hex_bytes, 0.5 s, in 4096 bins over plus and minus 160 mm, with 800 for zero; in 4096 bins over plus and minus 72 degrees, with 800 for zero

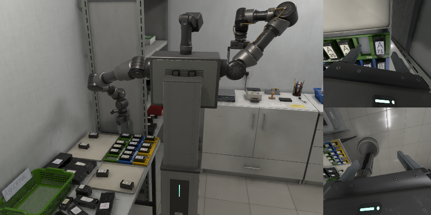R 475 341 1619, 0 100 0, 99 0 -16, 110. L -293 892 1770, 0 100 0, 50 0 87, 86. Base. Camera 1729, 0 37 93, 100 1 0

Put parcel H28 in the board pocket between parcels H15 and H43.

800800800800800800000D555717FF805801B5E373800800800
